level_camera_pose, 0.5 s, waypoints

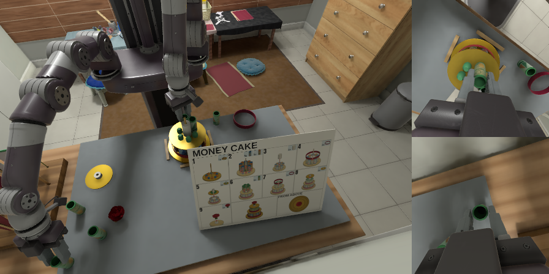R -443 649 58, 5 90 -44, -99 0 -13, 35. L -101 563 516, -1 100 1, 82 0 58, 26. Base. Camera 725, -2 81 59, 100 3 0
R389662264505590456401500487035 L475641379499600501582500558026 B500500500

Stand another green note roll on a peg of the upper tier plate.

R389662264506590456401500487028 L475641379499600501582500558036 B500499500
